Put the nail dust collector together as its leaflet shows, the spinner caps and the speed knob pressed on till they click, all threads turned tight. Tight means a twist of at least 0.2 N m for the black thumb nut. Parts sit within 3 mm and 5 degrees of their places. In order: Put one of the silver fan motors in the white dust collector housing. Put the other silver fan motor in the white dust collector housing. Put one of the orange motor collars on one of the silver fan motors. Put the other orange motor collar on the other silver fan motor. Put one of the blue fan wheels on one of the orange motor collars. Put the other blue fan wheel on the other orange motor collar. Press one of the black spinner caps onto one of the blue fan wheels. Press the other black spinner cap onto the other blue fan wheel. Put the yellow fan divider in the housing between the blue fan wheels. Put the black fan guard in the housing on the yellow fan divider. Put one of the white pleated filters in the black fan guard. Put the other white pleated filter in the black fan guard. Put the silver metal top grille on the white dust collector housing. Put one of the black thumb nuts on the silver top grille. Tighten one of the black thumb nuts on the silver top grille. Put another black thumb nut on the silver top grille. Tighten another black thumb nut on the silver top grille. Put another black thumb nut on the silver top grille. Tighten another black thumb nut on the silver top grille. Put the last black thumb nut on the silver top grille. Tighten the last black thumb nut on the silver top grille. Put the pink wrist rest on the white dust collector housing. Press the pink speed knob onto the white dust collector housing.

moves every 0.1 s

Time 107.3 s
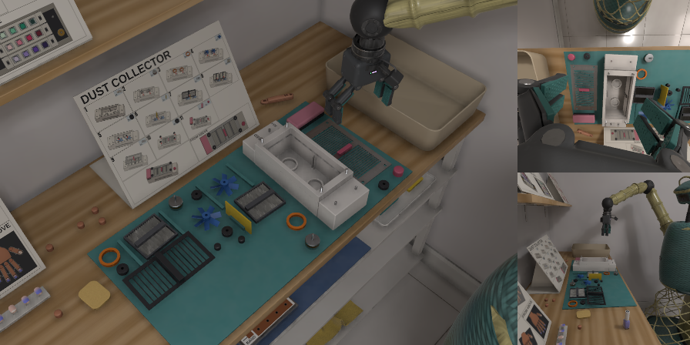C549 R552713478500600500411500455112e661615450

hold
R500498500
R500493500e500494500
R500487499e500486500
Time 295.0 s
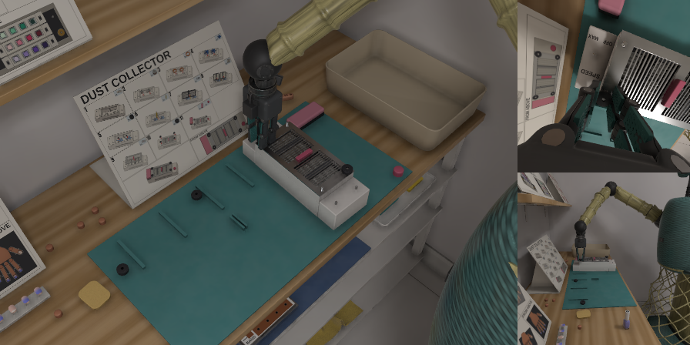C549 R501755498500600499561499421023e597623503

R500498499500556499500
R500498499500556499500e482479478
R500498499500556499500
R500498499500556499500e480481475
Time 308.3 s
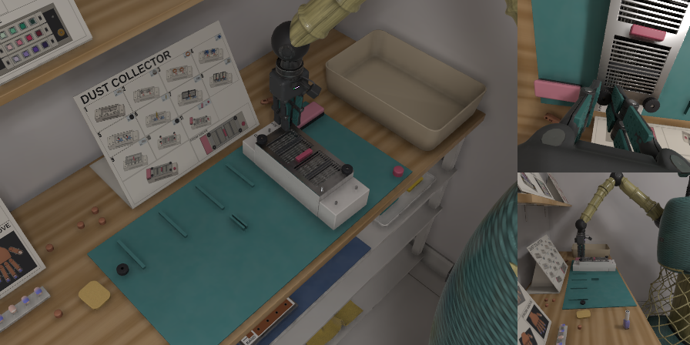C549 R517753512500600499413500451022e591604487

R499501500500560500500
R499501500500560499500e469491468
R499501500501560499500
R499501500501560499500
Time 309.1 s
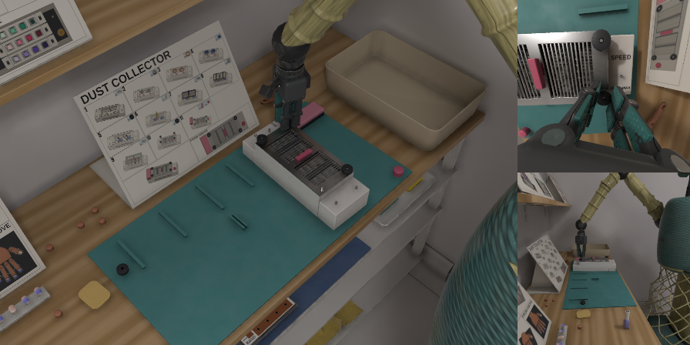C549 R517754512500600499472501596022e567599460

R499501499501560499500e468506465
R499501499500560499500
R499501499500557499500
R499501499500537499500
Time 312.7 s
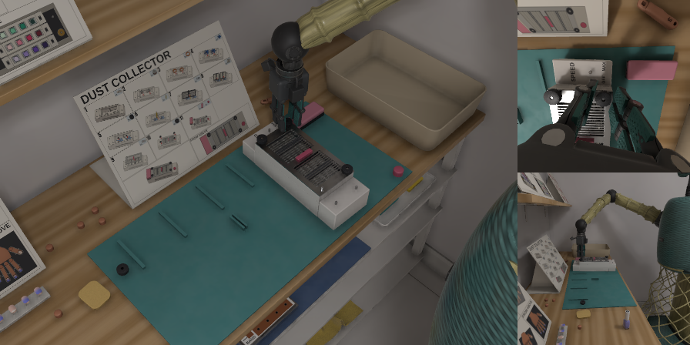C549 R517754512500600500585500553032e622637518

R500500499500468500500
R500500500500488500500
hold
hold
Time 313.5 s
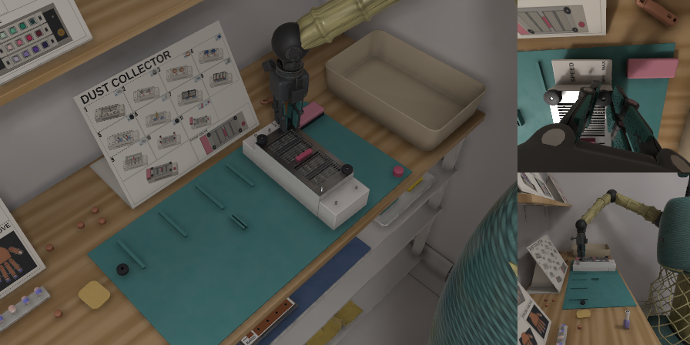C549 R517754512500600499595500533022e620634516

R499499500500552500500
R499499500500553500500
R499499500500554500500e485480486
R499499500500556499500
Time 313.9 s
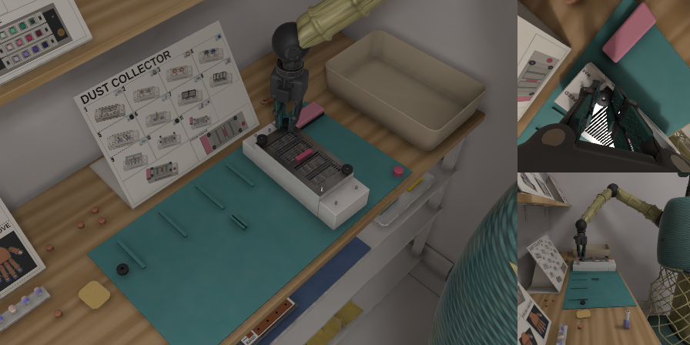C549 R517754512500600499589500455022e613624510

R499499500500557499500e482480483
R499499499501557499500
R499499499501557500500e479478479
R499499499500558500500
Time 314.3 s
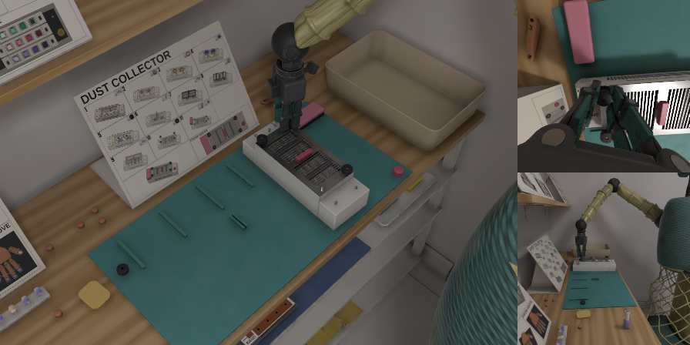C549 R517754512500600499525499403022e605615502

R499499499500559500500
R499499499500559499500e472479472
R499499499500560499500
R499499499501560499500e470483469
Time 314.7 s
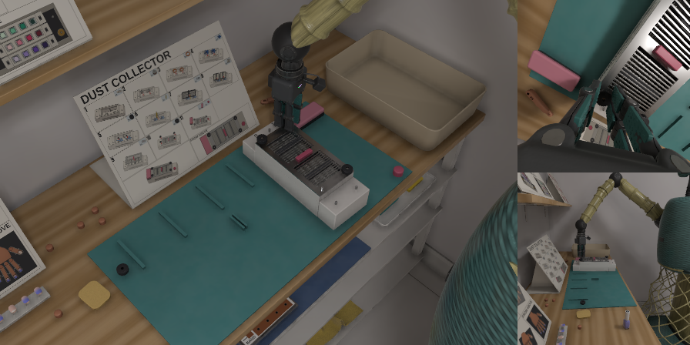C549 R517754512500600499440499420022e594606490

R499499499501560499500
R499499499500560499500
R499499499500559499500
R499499499501559499500
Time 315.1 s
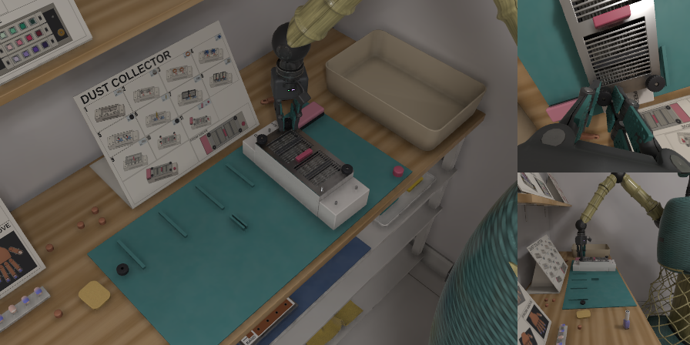C549 R517754512500600499400500497022e582601477

R499499499501560499500e469494467
R499499499500559499500
R499499499500558500500
R499499499500554500500
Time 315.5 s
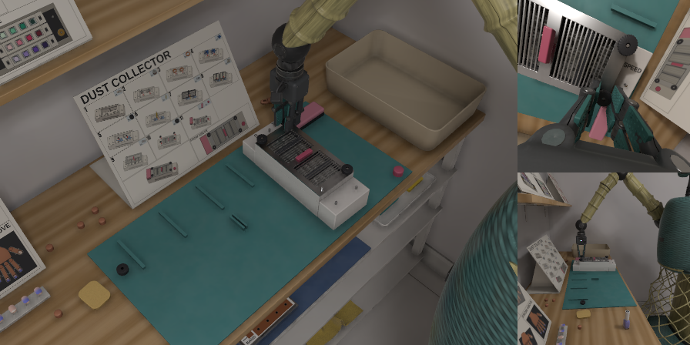C549 R517754512500600499435501576022e570599464

R499499499500549499500e479502477
R499499499500548499500
R499499499500553500500
R499499499500558500500e472508469
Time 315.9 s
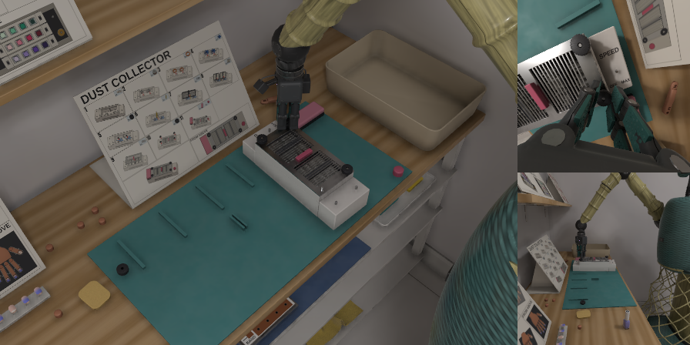C549 R517754512500600499506501600022e560600453

R499499499500559499500
R499499499500548499500e476509472
R499499499501525499500
hold
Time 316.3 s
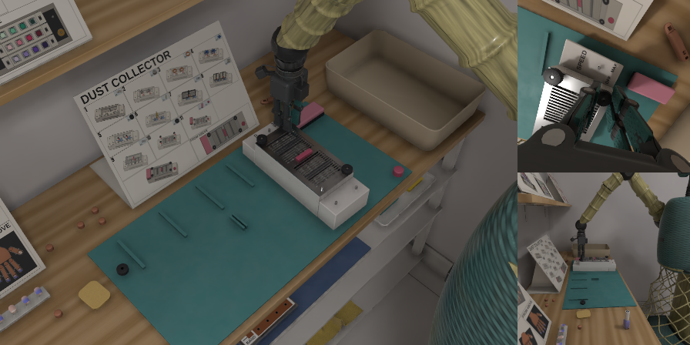C549 R517754512500600499567500575022e551604443

hold
R500499499500474500510
R500499499500449500500
R501500500500440500500e530490534
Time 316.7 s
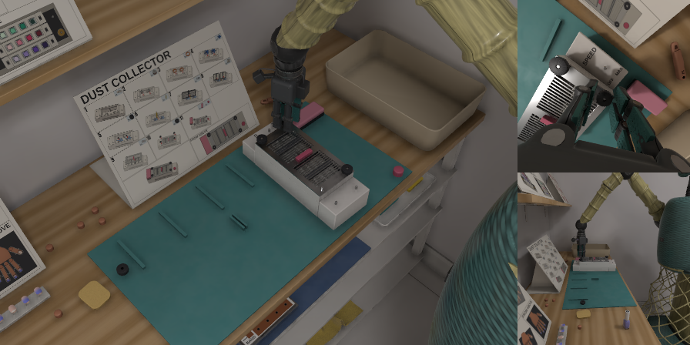C549 R516754512500600500536500593032e555602447

R501501500500440500500
R500500500500440500500
R499499500500440500500
R499499500500441500500e530499534
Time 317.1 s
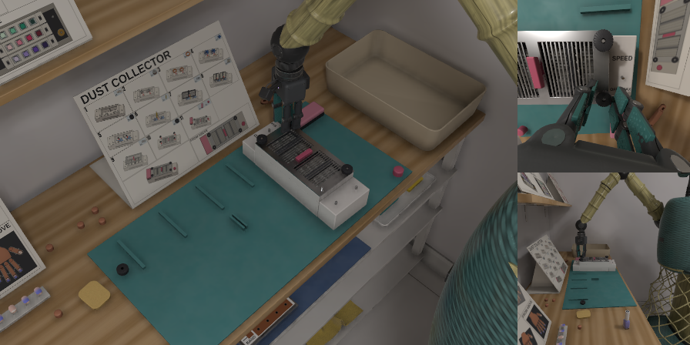C549 R516754512500600500449500586032e567599461

R500499500500441500500
R501500500499440500500
R500500499499440500500
R500500500500441500500e530508532
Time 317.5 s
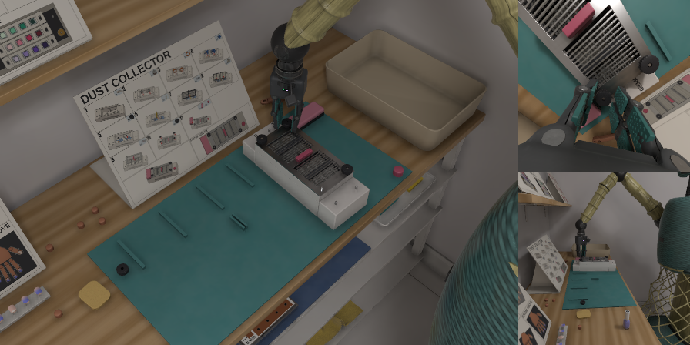C549 R516754512500600499401500513032e580600475

R500500500500441500500
R500500500500441500500
R500500500500441500500e530514532
R500500499500441500500
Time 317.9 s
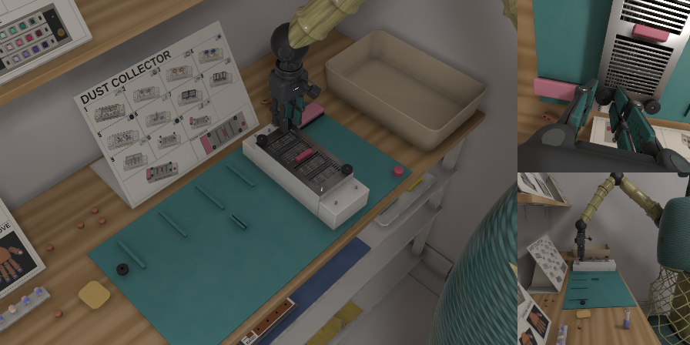C549 R516754512501600500428500431032e592605489

R500500500500441500500
R500500500500441500500e528522528
R500500500500441500500
R501500499499442500500
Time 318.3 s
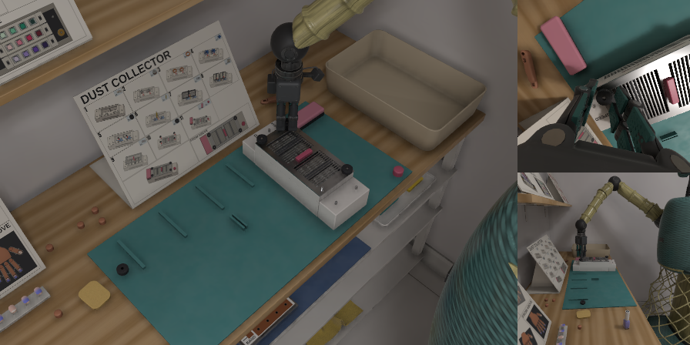C549 R517754512501600500508500400032e604614501

R500500499499443500500e522522522
R500500499500444500500
R500500500500445500500e517521517
R500500500500446500500
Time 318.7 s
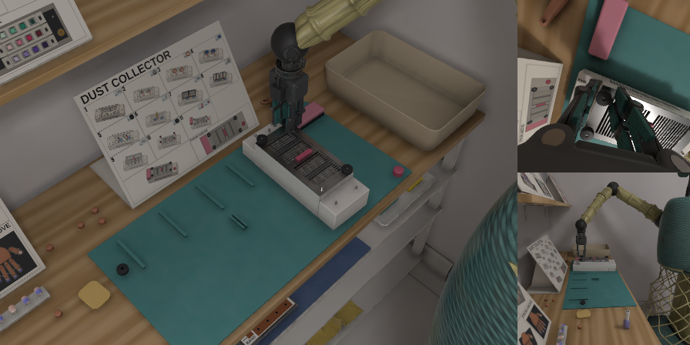C549 R517754512501600499580499440032e612623509

R500500500500446500500e515520514
R500500499500446500500e515522514
R500500499500446500500e516525515
R500500500500446500500
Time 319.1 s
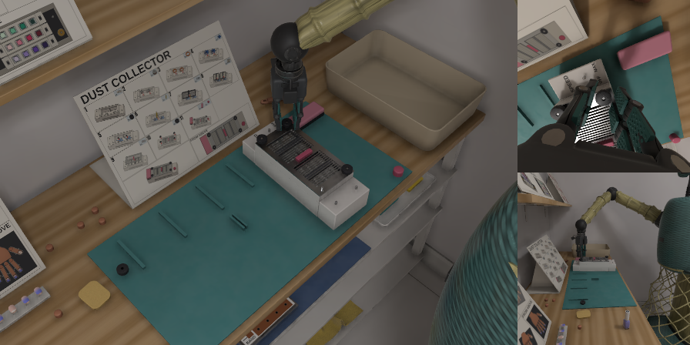C549 R517754512501600500599499517032e619633515

R500500500500447500500e511519510
R499500500500452500500
R500501499499470500500
R500500500500489500500
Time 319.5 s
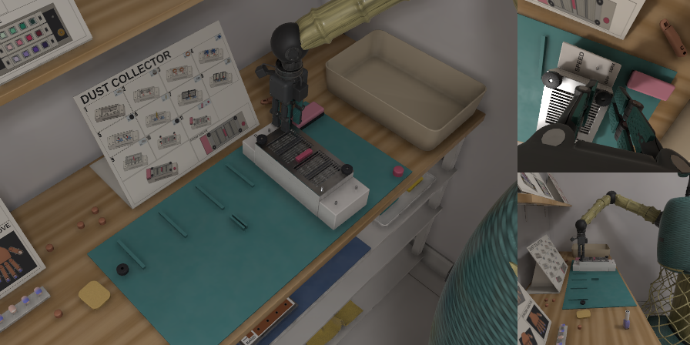C549 R517754512501600500568500574032e622639518

hold
R500499499
R500499499500504500483
R500500500500522500500
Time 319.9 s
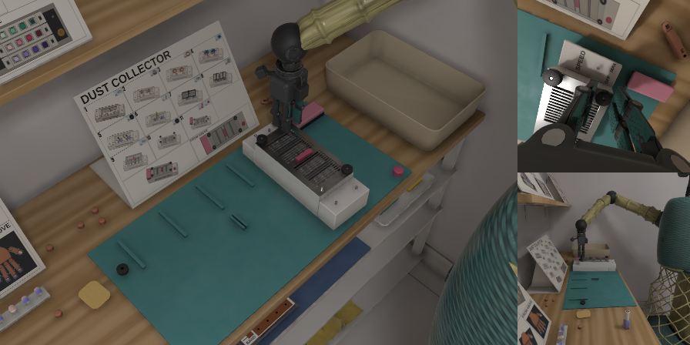C549 R517754512501600500568500573026e622638518

R499500499500541500500
R499500500500551500500e485473486
R499500500500554500500
R500500500500555500492
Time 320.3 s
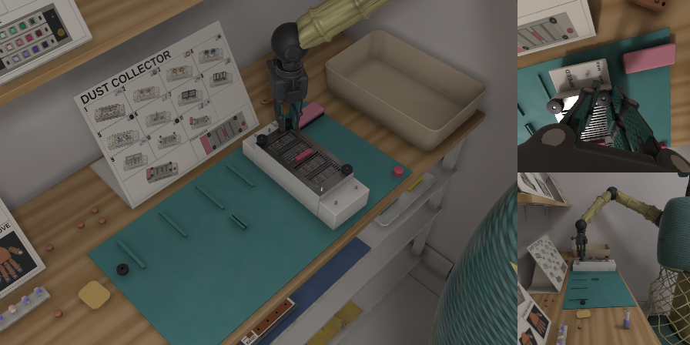C549 R517754512501600499599500513022e617629513

R500500500500555500500
R500500500501555500500e484480485
R499500499501555499500
R499500499500556499500
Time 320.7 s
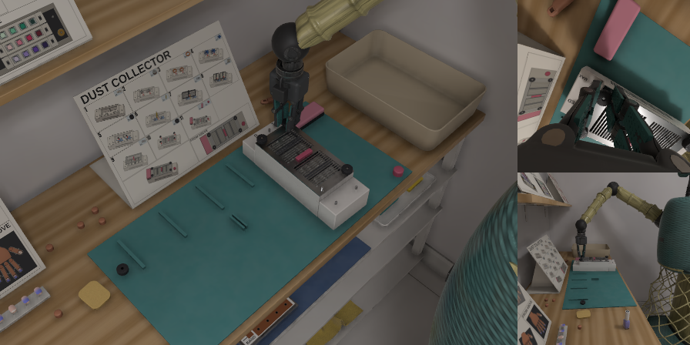C549 R517754512500600499577499436022e610621507

R499500499500558500500
R499500500500560500500e477478477
R499500499500560499500
R499500499500560499500e473479473
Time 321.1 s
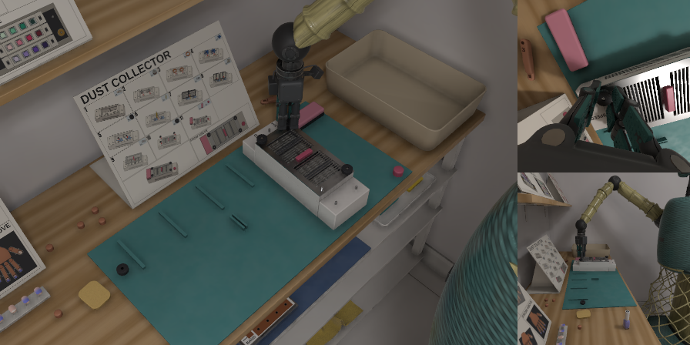C549 R517754512500600499510499400022e601611497

R499500499501559499500
R499500499501559499500e471482470
R499500499500559499500
R499500499500560499500
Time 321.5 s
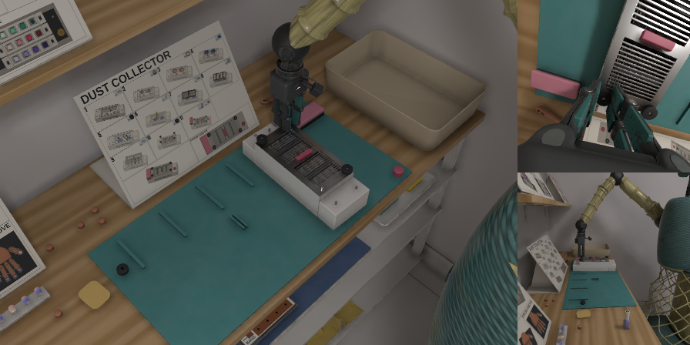C549 R517754512500600499421499438022e589604485

R499500499500560499500
R499500499501559499500
R499500499501559499500e469493467
R499500499500560499500
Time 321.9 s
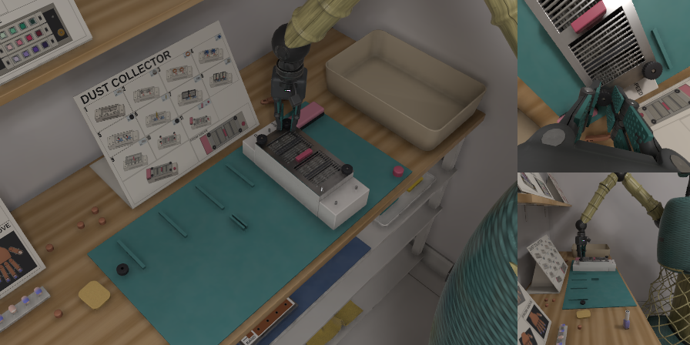C549 R517754512500600500403500523022e576600471

R499500499500560499500
R499500499500558499500e472500469
R499499499500552499500e479502476
R499499499500548500500
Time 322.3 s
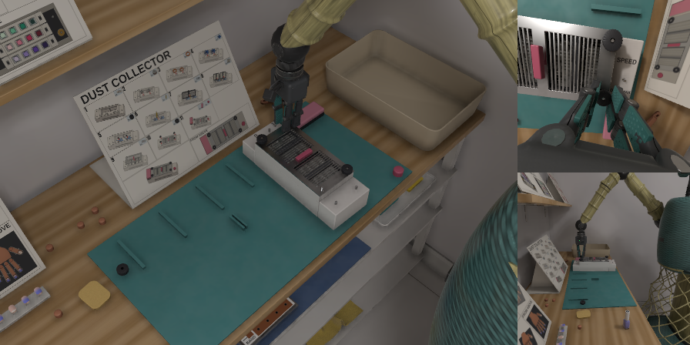C549 R517754512500600499454501589022e565600459

R499500499500549500500
R499500499500554499500e473506471
R499500499500558499500
R499500499500559499500
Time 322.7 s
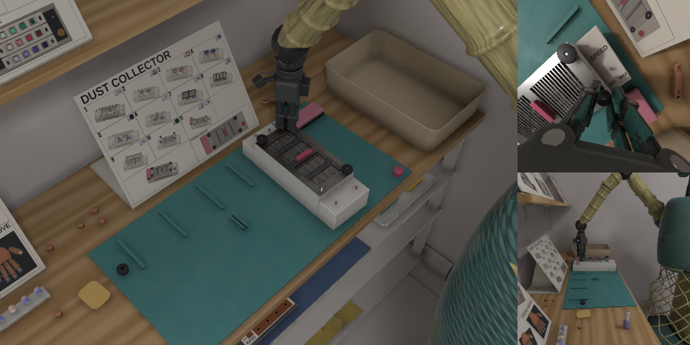C549 R517754512500600499532501595022e555602448

R499499499501544499500
R499499499501520499500
hold
hold
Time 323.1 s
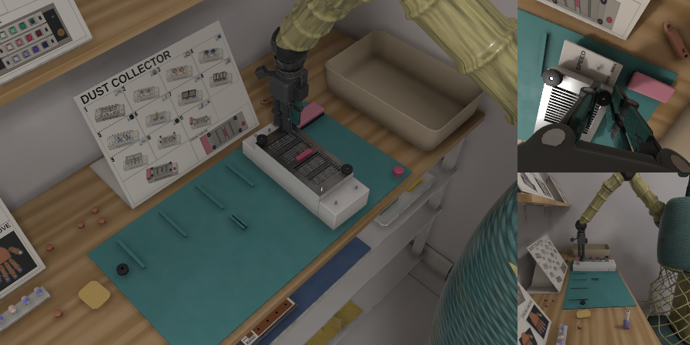C549 R517754512501600499567500574022e549605440

R499499499500474500510e514493516
R499500499500449500500
R500500499500440500500
R501500500500439500500
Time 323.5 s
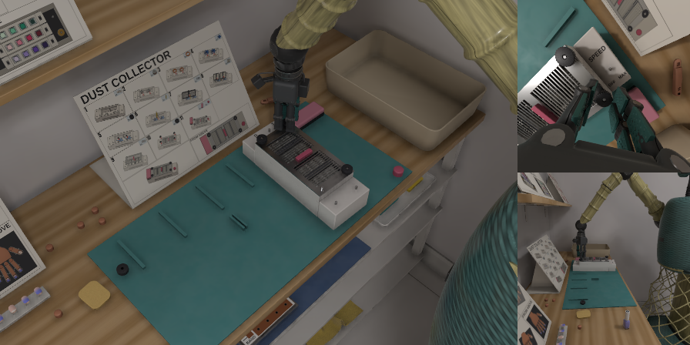C549 R517754512501600500515500599032e556602449

R500499500499439500500e532492536
R500499500499440500500
R500500500499441501500
R500500500500441501500
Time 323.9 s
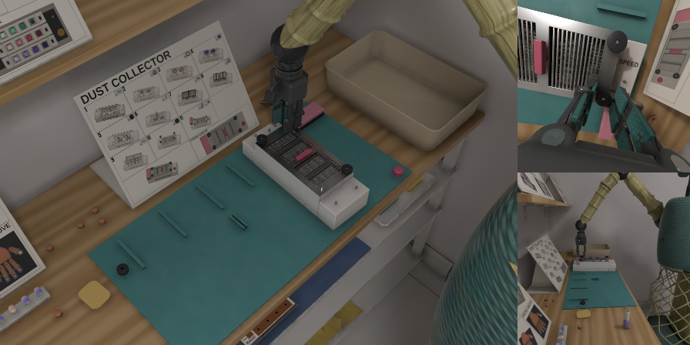C549 R517754512501600499431501573032e569599463

R500499500500440500500e530502533
R500499500500440500500
R500500500500441500500
R500501499500441500500e530509532
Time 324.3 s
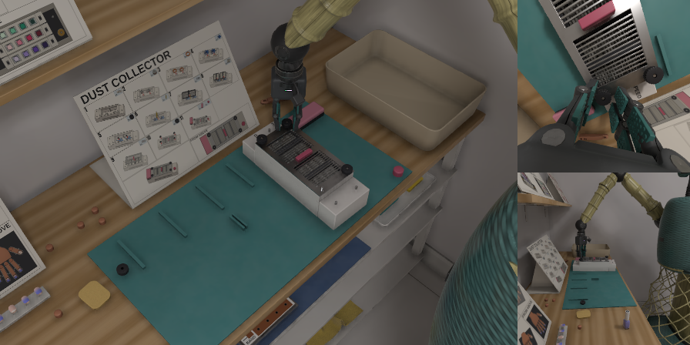C549 R517754512500600500400500491032e581601477

R500500499500441500500
R500500500500441500500
R500500500500441500500
R500500500500441500500e530519531
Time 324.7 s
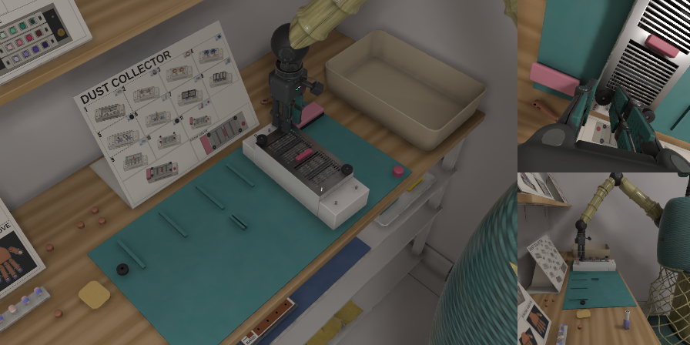C549 R516754512500600500445500417032e593606490

R500500500500441500500
R500500500500440500500
R500500500500442500500e525523526
R500500499500443500500
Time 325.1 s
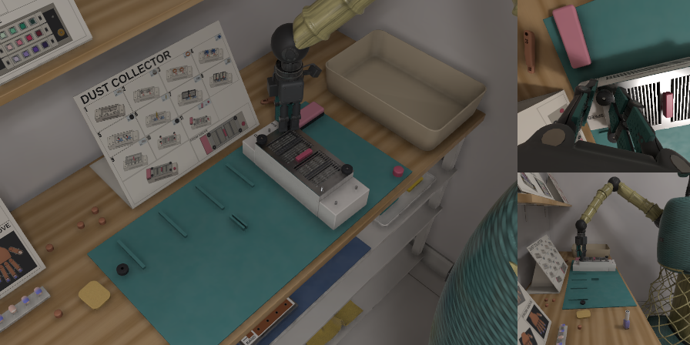C549 R517754512500600500530500405032e605615502

R500500500500443500500
R500500499500443500500e519522518
R500500499500445500500
R500500500500446500500
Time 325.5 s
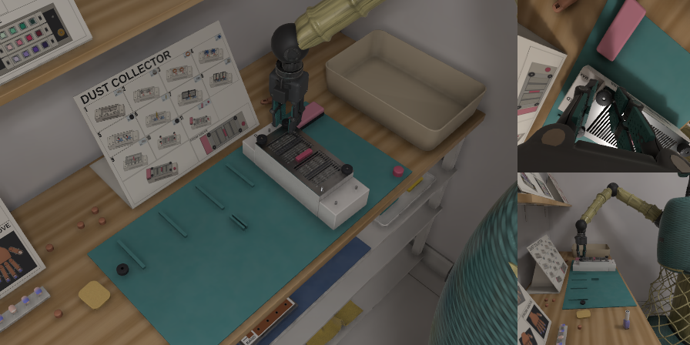C549 R517754512500600500591500459032e613624510

R500500500500446500500e514520514
R500500499500446500500e516526516
R500500500500446500500e515527515
R500500500500447500500
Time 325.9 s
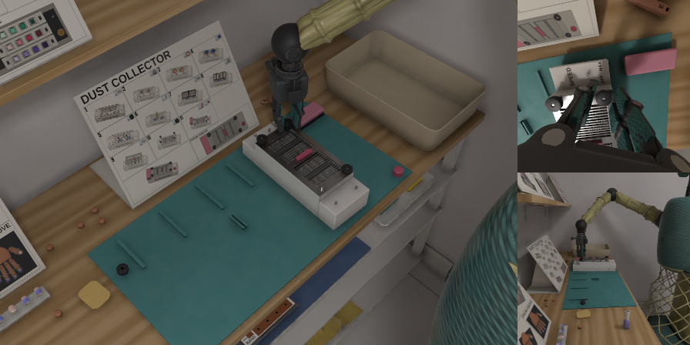C549 R517754512500600500592500539032e620634516

R500500499500453500500
R500500498500472500500e504509504
R500500499
hold
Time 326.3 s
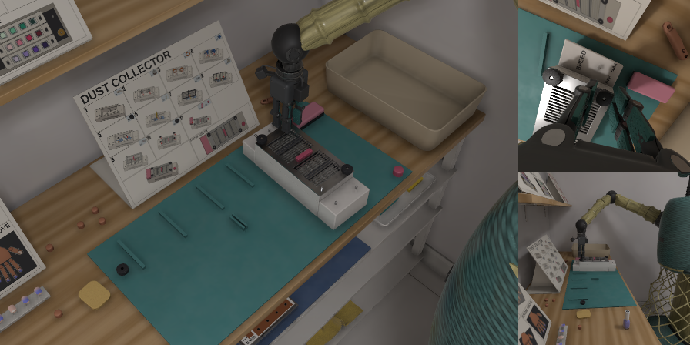C549 R517754512500600500566500575032e622638518

hold
R499500499500522500483
R499499499500544500500e493488494
R499499499500553500500
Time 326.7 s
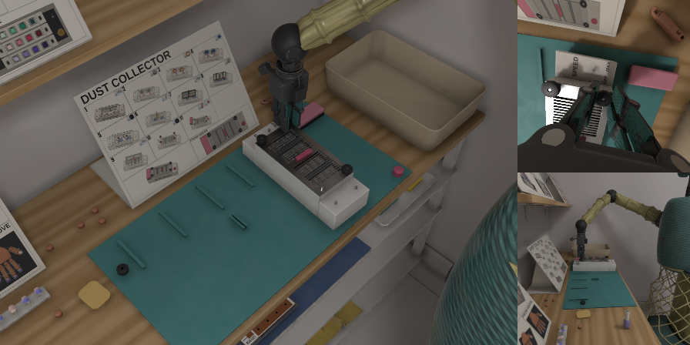C549 R517754512500600500587500550022e620635517

R500499500500554500500e491485492
R500499500500554500500
R500499500500553500500
R500499500500554500500e488483489
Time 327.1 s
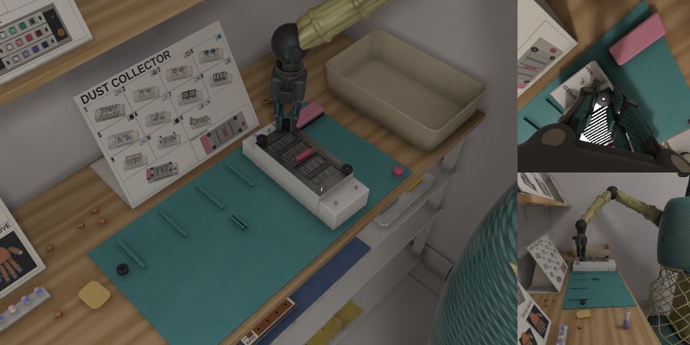C549 R517754512500600499596500472022e616628513

R500499500500555500500
R500499500500556500500e485480485
R500499499500556499500
R500499499500556499500e480480482
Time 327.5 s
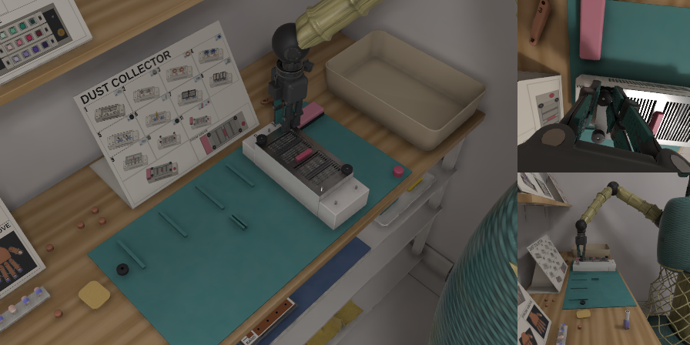C549 R517755512500600499544499410022e610620506

R500499499500556499500
R500499500500556499500e477479478
R500499499500556499500
R500499499500556499500e475481475
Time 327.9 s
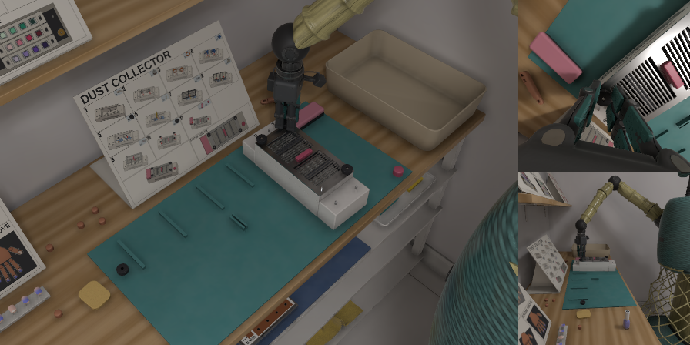C549 R517755512500600499462499407022e600611497

R500499499500556499500
R500499499500556499500
R500499499500556499500e472485471
R500499499501556499500
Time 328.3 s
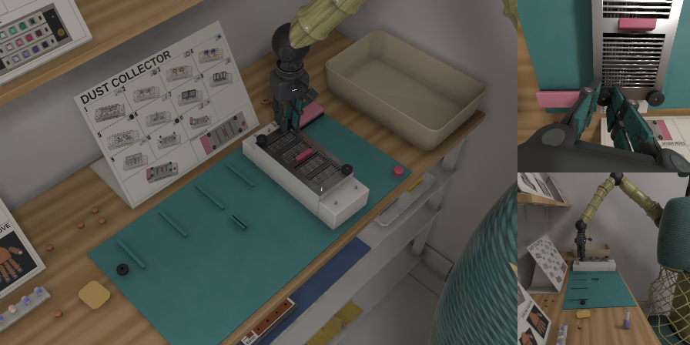C549 R517755512500600499406499467022e590604486

R500499499501555499500e472489470
R500499499500555499500
R500499499500556499500
R500499499500556499500
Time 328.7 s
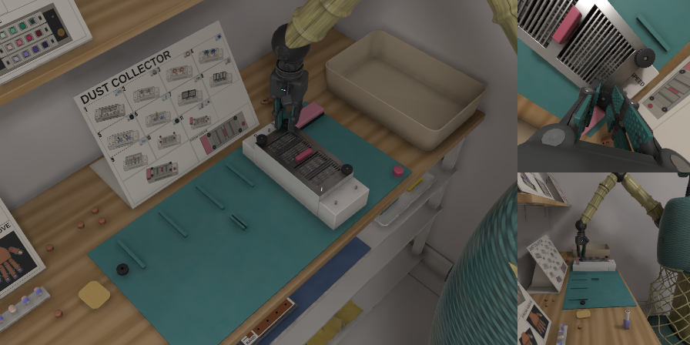C549 R517755512500600499412501548022e578600473

R500499499501556499500e472497470
R500499499501556500500
R500499499500557500500
R500499499500557500500
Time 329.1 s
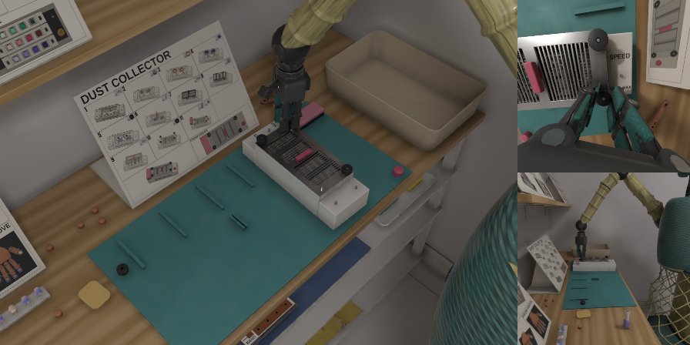C549 R517755512500600499476501597024e567599461

R499499499500556499500
R499500499500539500500
R500500499500517500500
hold
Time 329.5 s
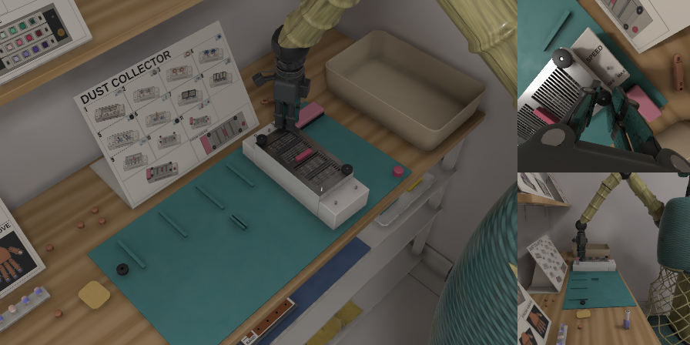C549 R517754512500600499532501595022e558601451

R500500499
hold
hold
R500500499500522500500e491503490
R500500499500540500500
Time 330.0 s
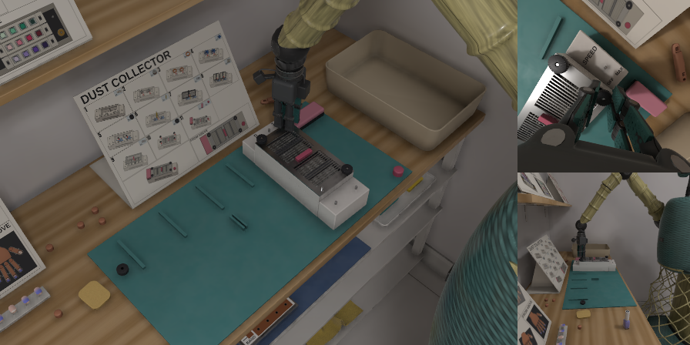C549 R517754512500600499552501586024e557601450

R499500499500530499500
R499500499500511499500
R500500499500502500500
hold
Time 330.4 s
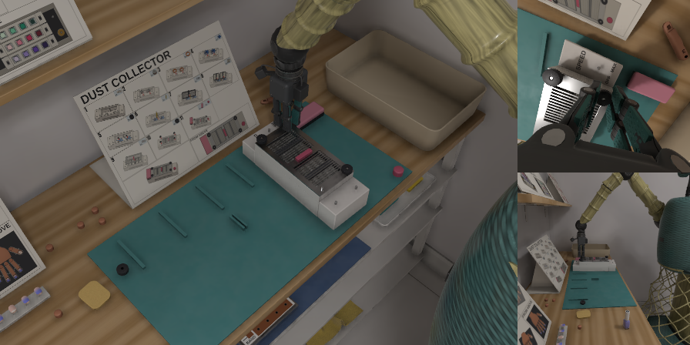C549 R517754512500600500567500575022e553603445

R500500499500500500513
hold
R500499499
R500499500
